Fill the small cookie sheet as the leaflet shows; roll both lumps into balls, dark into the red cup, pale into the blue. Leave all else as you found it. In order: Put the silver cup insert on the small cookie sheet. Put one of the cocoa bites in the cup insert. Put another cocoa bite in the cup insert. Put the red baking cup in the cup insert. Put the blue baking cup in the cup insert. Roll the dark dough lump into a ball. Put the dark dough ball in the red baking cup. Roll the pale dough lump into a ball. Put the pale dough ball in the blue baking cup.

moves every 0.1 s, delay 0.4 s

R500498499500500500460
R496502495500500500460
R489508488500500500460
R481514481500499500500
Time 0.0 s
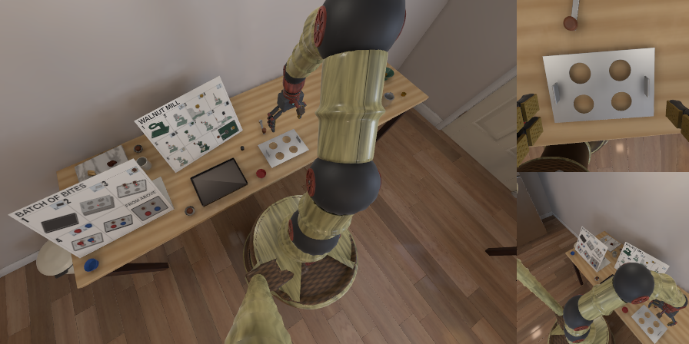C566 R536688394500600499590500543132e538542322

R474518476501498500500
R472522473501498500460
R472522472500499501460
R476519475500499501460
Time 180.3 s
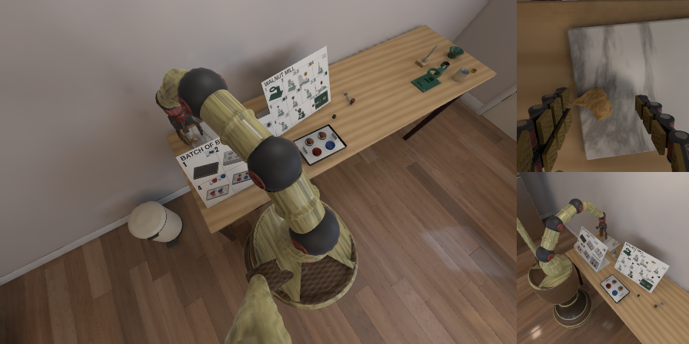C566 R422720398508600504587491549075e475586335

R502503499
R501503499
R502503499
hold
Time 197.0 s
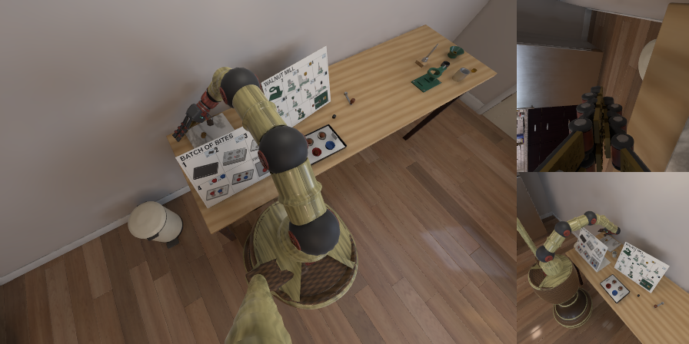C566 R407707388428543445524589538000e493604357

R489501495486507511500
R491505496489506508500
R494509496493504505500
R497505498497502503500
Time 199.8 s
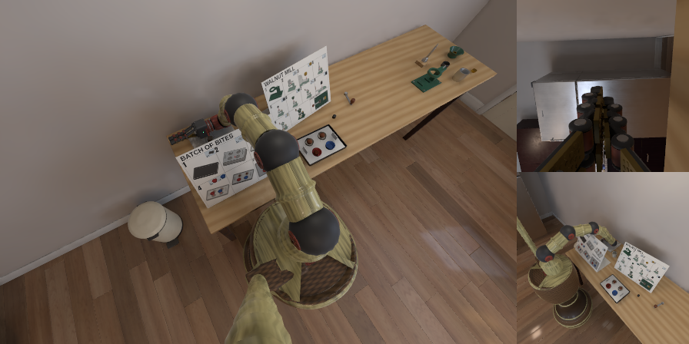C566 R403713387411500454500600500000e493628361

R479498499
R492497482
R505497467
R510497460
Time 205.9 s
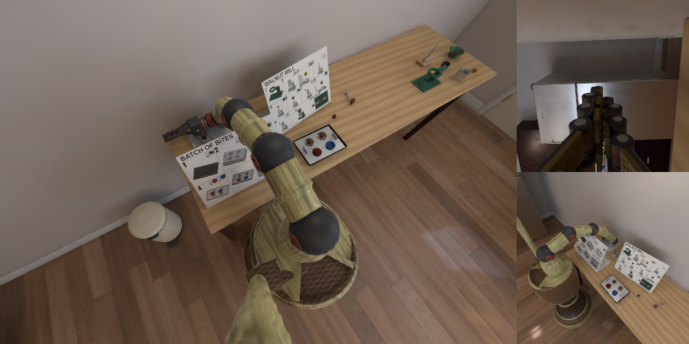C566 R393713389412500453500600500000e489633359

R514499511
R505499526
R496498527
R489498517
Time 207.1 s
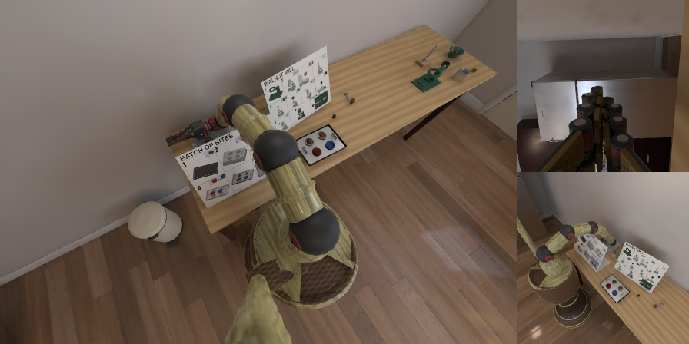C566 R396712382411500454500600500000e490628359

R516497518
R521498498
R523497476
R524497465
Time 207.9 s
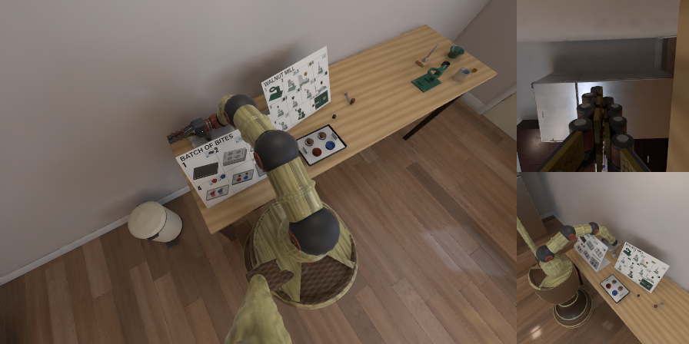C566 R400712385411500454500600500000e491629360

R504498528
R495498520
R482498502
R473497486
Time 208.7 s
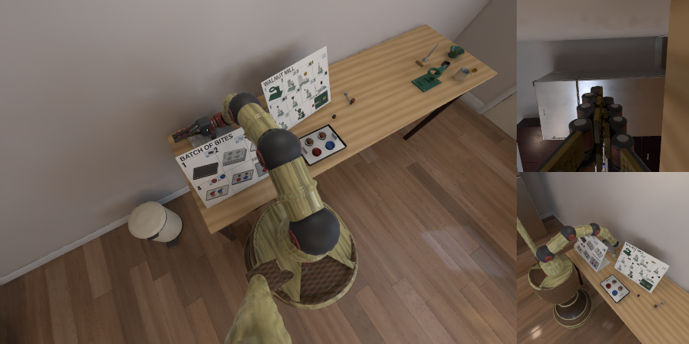C566 R403712388412500453500600500000e495629361

R508494503
R504492501
R501488499
R501485499
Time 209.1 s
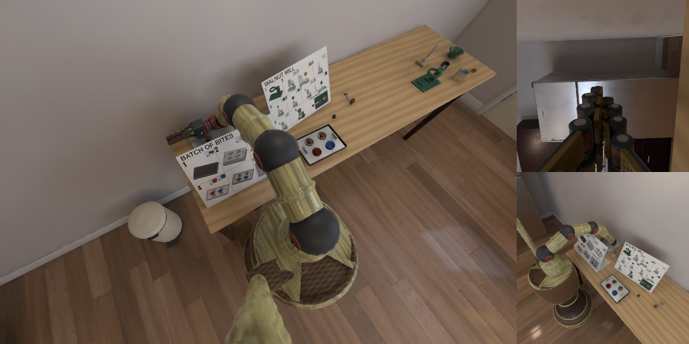C566 R399711385411500454500600500000e491628359

R501489499
hold
hold
hold
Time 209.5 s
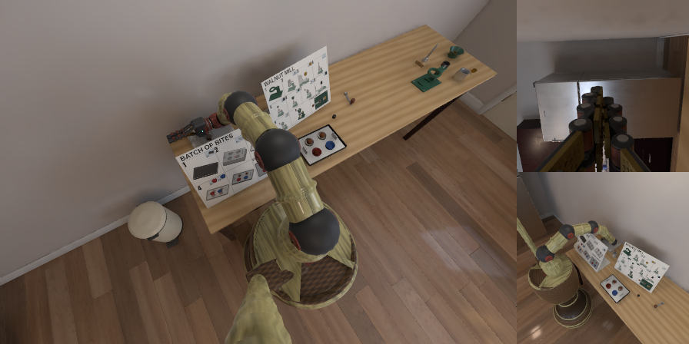C566 R400709386411500454500600499000e492626359

hold
hold
R505492501502500497540
R508488503504500494540
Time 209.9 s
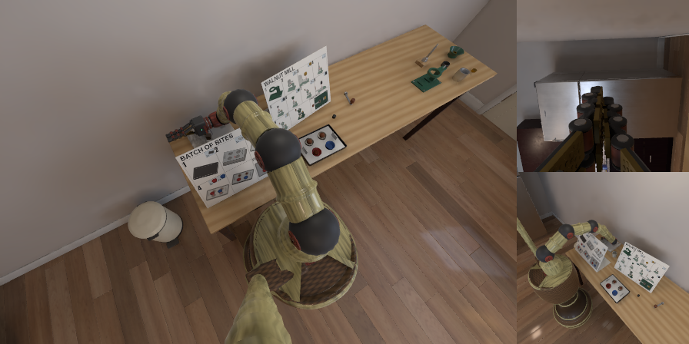C566 R400707386411500454500600500000e492624359

R511489505506500490540
R513498505508500485540
R514501507509500483540
R514502507509500482538
R515503506509500482500
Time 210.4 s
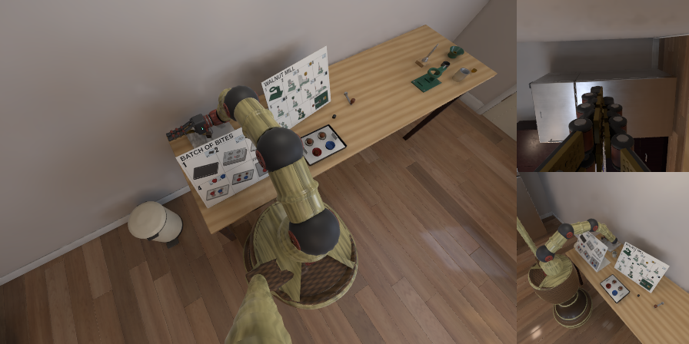C566 R401705386411503454503600501000e494618359

R514502507510499483500
R514503506510499483500
R514503507509500482500
R515503506509500482500
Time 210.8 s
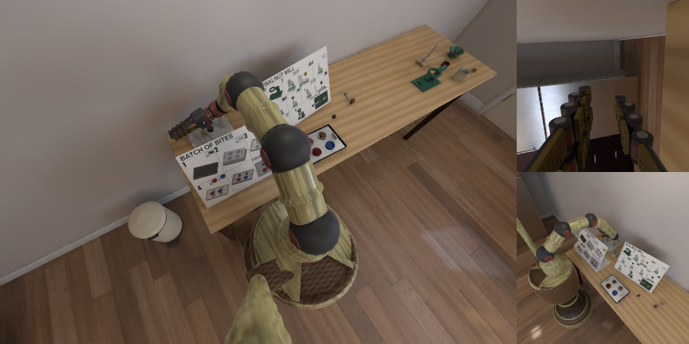C566 R406705389415530456527595514030e496604357

R514502507509500483500
R514502506510500483500
R515502506509500482500
R515502506509500482500
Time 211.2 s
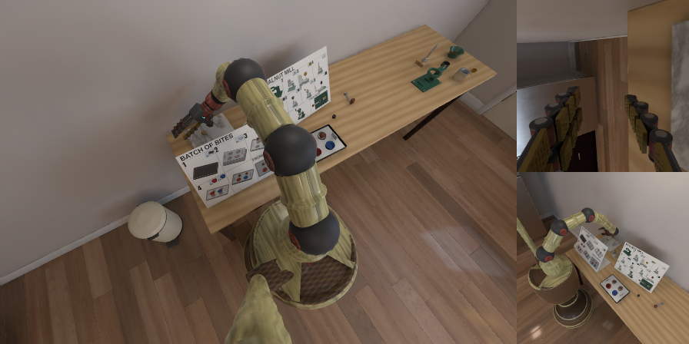C566 R412707393426556462550583526051e497592353

R515503506509500482500
R514502507510500482500
R515502506509500482500
R515502506509500483500
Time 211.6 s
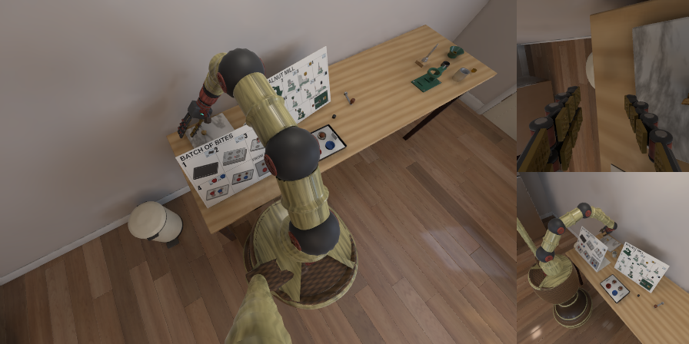C566 R418709396443577471568564535051e495583348

R515502507509500483500
R515503506509500482500
R514502506509500483500
R512502505508500485500
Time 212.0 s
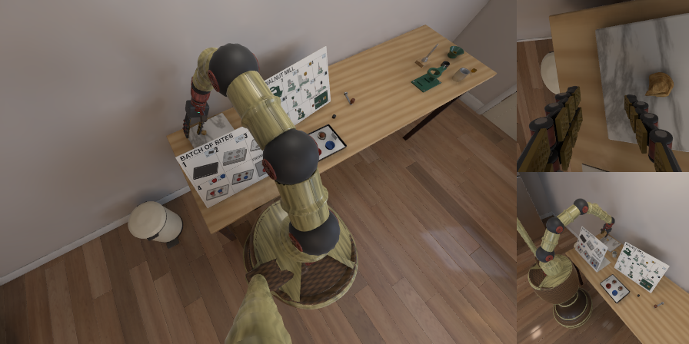C566 R424711399465592482582539542051e492578343

R510501503506500489500
R507500501503500493500
R504499500
hold
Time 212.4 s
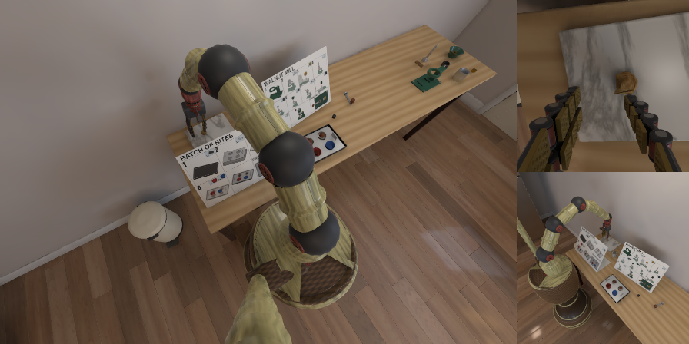C566 R430713402489599494588512546051e487576340

hold
hold
hold
R500499499
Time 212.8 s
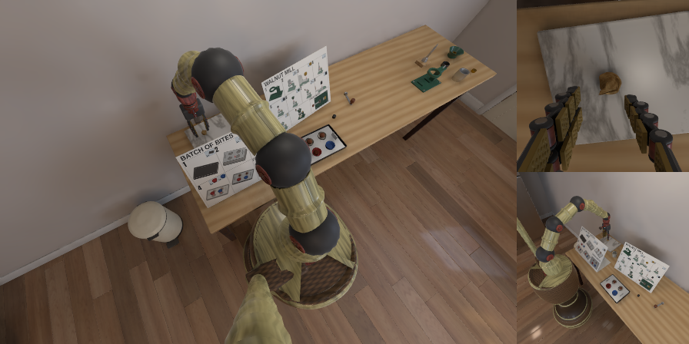C566 R433713403500600500589500546051e484577339

hold
R501499499
hold
hold
hold
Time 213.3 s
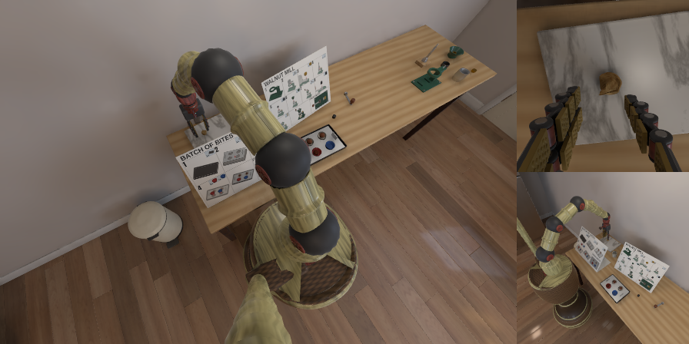C566 R432714403500600500589500546051e484577339

R498497498498500505460
R494496496496500509460
R492496495493500513460
R490496494491500516500
R489496494491500518460
R488496494491499518460
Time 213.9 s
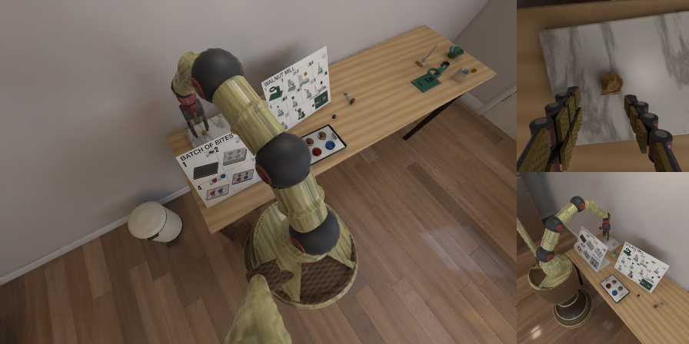C566 R432714403498600499589503546051e485577339

R489496493490499518500
R489495493490500518500
R488495494490500518500
R489495494491500518500
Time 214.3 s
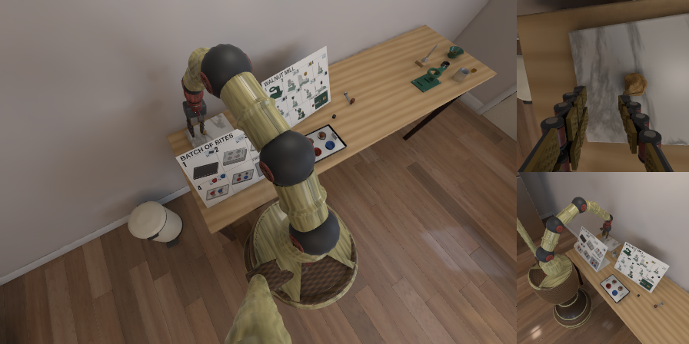C566 R427712401477596488586526544032e489577342

R489495494491500518500
R489495494490500518500
R489495493490500518500
R489495494491500518500
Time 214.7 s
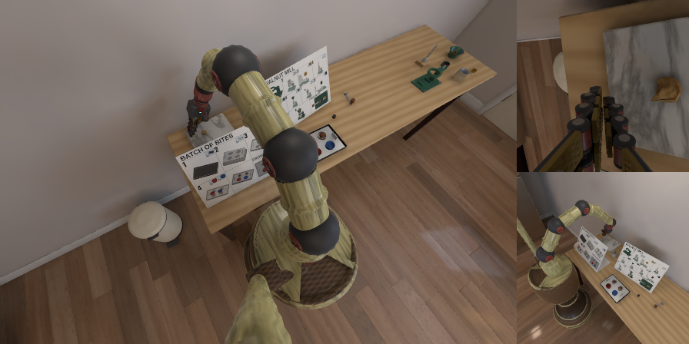C566 R421711398454585475575552539000e494582347

R489495493491500519500
R489495493490500519500
R489495493490500518500
R489495494491500518500
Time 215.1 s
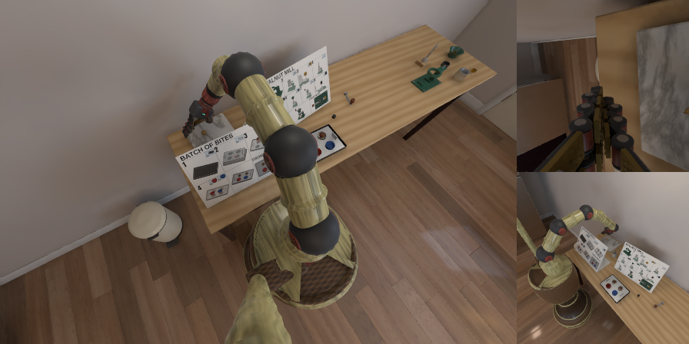C566 R416710396434567465559574531000e496589352

R490495493491500518500
R490495493490500518500
R489496493490500518500e492545511
R490499493491500517500e490545510
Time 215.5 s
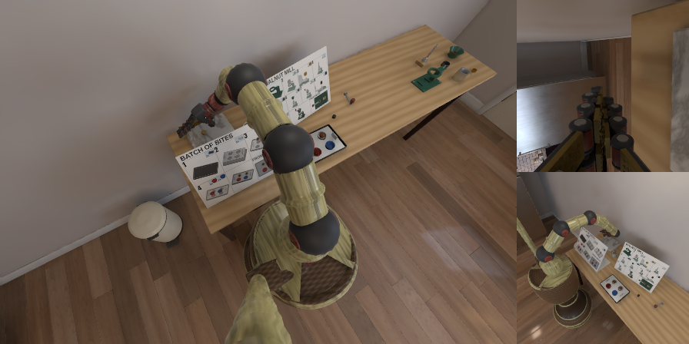C566 R410708394420543458538590520000e497601357

R491503494493500514500
R494507495495500509500
R497504497
R500501498499500502500
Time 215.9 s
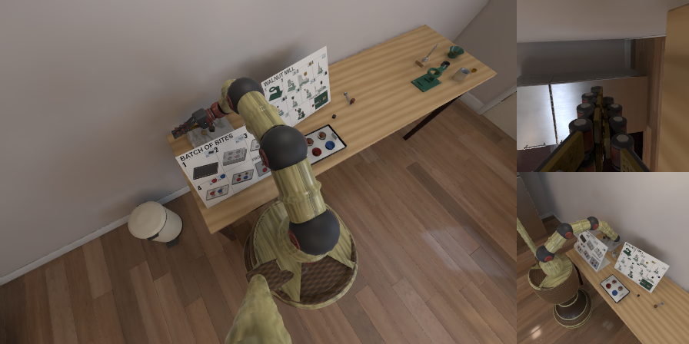C566 R405707391413516454514599508000e495615361

hold
R502499498
hold
R501502499
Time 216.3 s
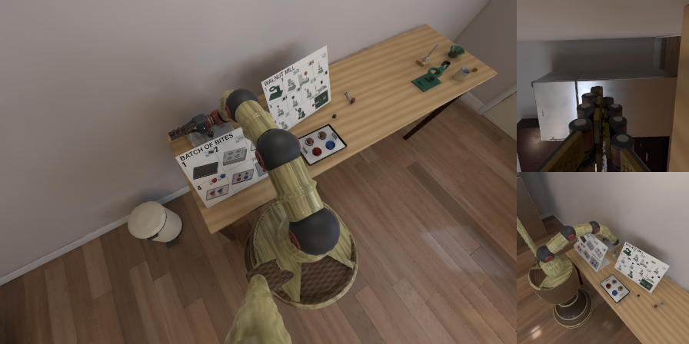C566 R402708390412501453501600500000e493626362

R501506499
R501507499
R500504497500501500500
R495502484
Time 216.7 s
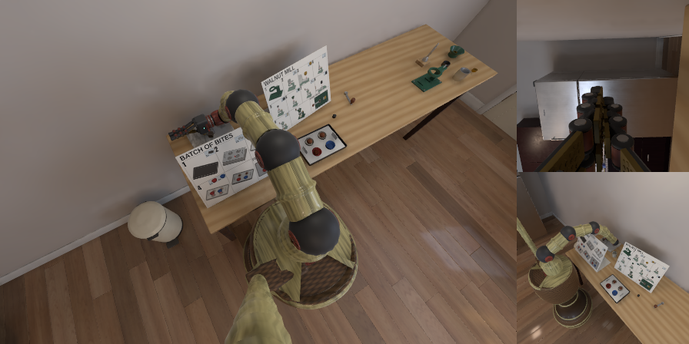C566 R402708390412500453500600500000e493626362

R489500470
R486498472
R488497484
R494498503
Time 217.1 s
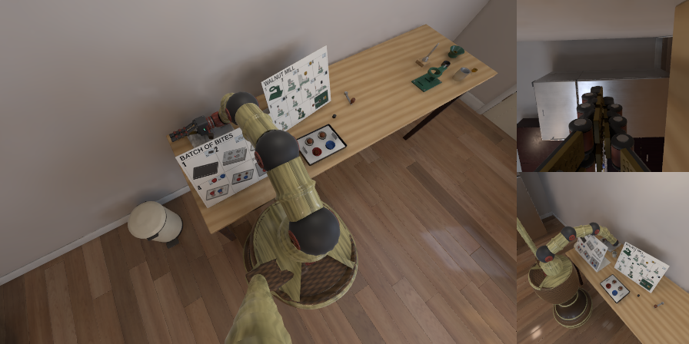C566 R401712389411500454500600500000e493629362

R499499519
R506498532
R510498538
R514497538
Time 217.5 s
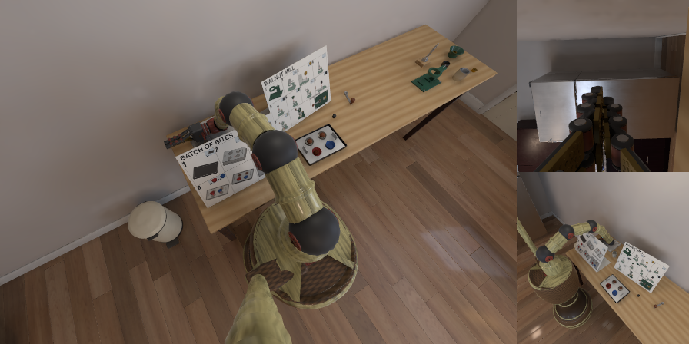C566 R396712380411501454500600500000e488625359

R516498533
R516498520
R513498506
R507497488
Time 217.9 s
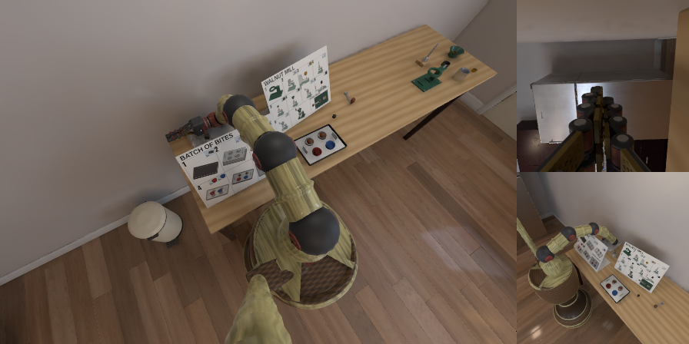C566 R397712392411501454500600500000e491632362

R501498475
R494498464
R490499459
R487499462
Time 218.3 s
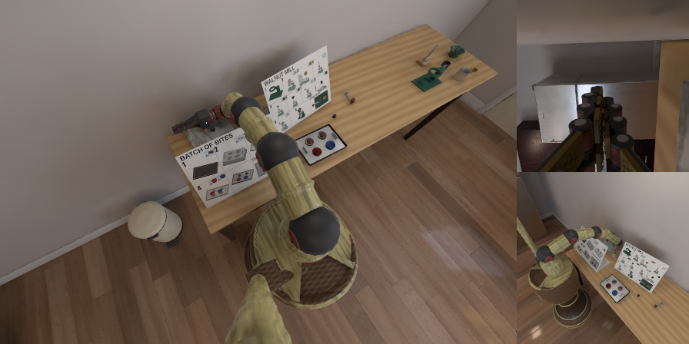C566 R403712401411500454500600500000e495636364

R487498470
R489498484
R492498499
R498498517
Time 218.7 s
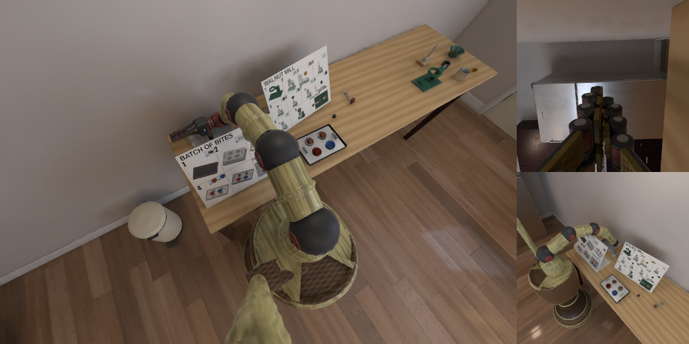C566 R401712388411501454500600500000e492628361

R504498530
R510497538
R514498539
R516498533
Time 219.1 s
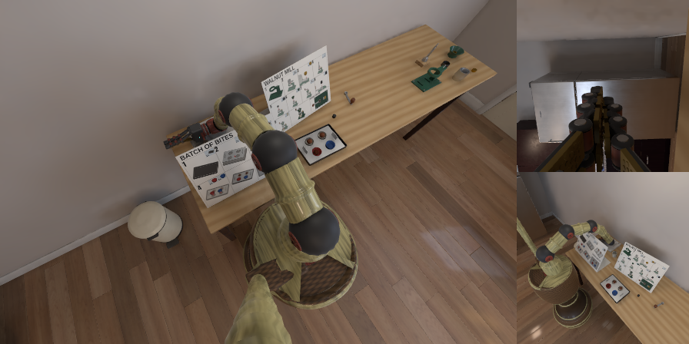C566 R395712381411500454500600500000e488626359

R516498523
R512497507
R508497491
R502498476
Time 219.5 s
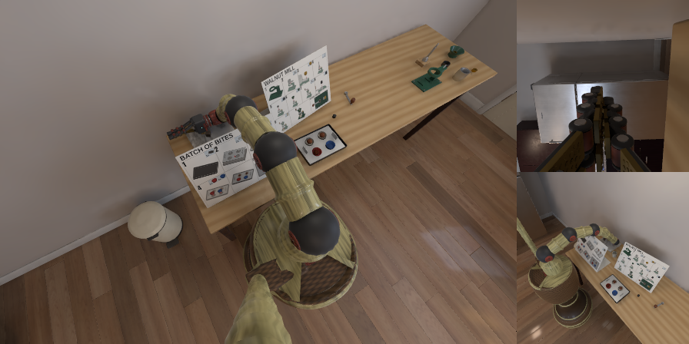C566 R398712395411501454500600500000e492634363

R496498466
R490498460
R487499460
R487498469
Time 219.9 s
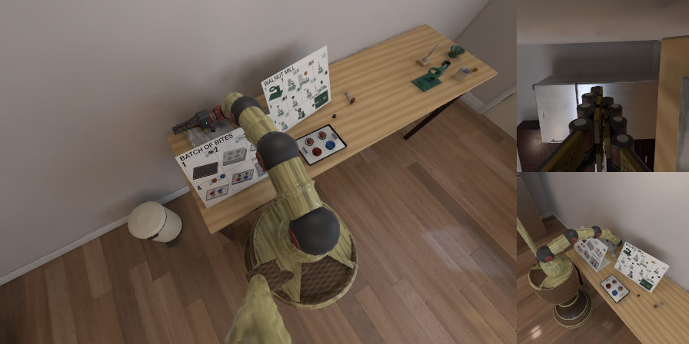C566 R403712399411500454500600500000e495635364

R488498481
R492498499
R497498514
R504498528
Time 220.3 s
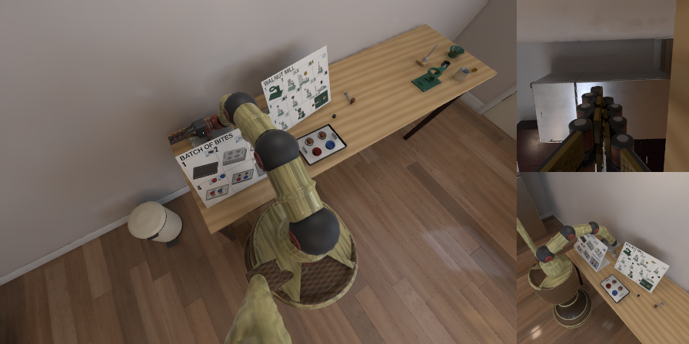C566 R399712384411501454500600500000e491627360

R509497537
R514498539
R516498535
R516498523
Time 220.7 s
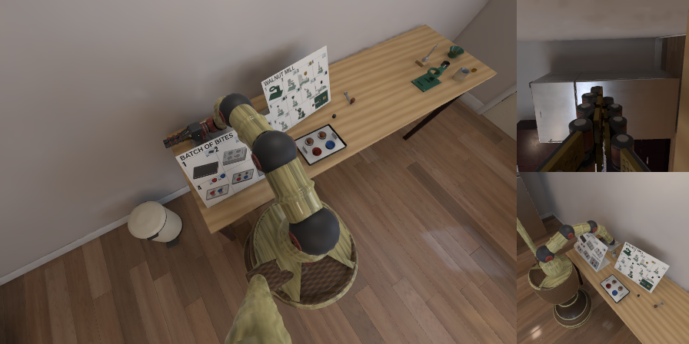C566 R395712383411501454500600500000e489627359

R513497511
R508497493
R503497479
R497498466
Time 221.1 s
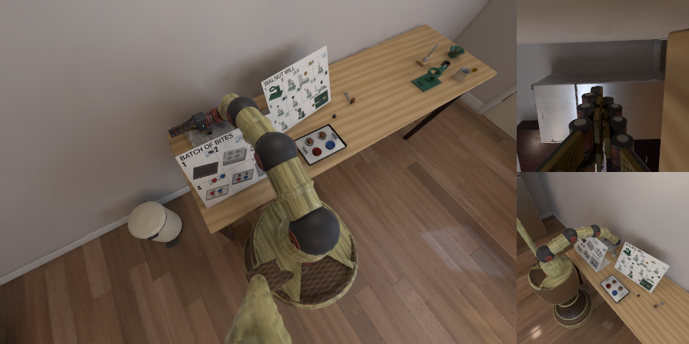C566 R399712396411501453500600500000e494636364

R492498460
R488499461
R486498467
R487498480
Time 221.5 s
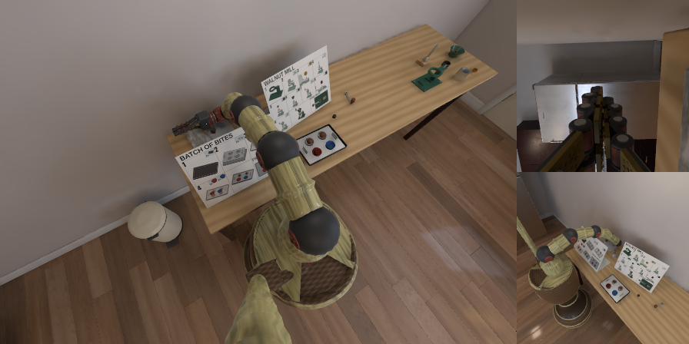C566 R403712397411500454500600500000e495633364

R491498495
R497498513
R501498523
R503498517
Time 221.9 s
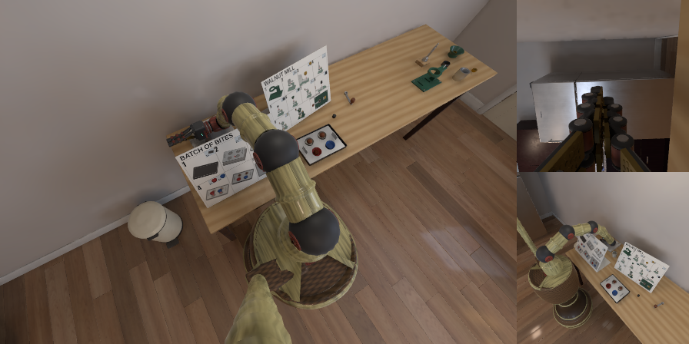C566 R398712382411501454500600500000e490626359

hold
R501497499
hold
hold
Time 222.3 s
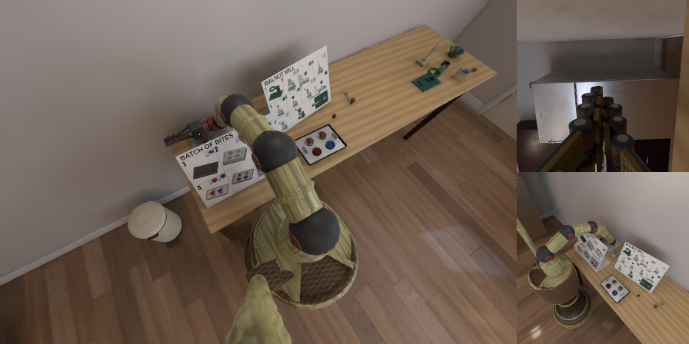C566 R395712385411500454500600500000e489628360

R507498517
R513498534
R517498538
R517498528
